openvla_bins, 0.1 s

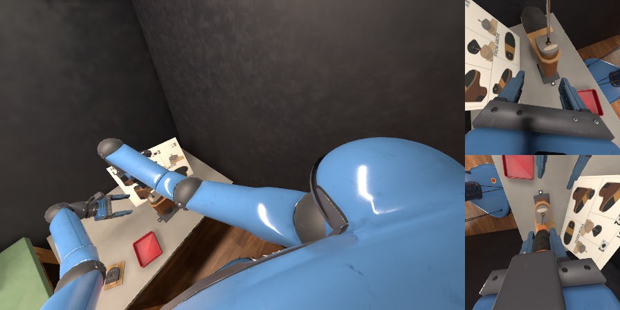R -410 125 698, 0 65 76, -81 -44 38, 30. L -513 241 759, 57 11 81, 42 81 -41, 70. Base. Camera 986, 0 -65 -76

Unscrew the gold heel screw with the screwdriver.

128 128 128 128 157 161 0 128 128 128 128 128 128 190 128 128 128
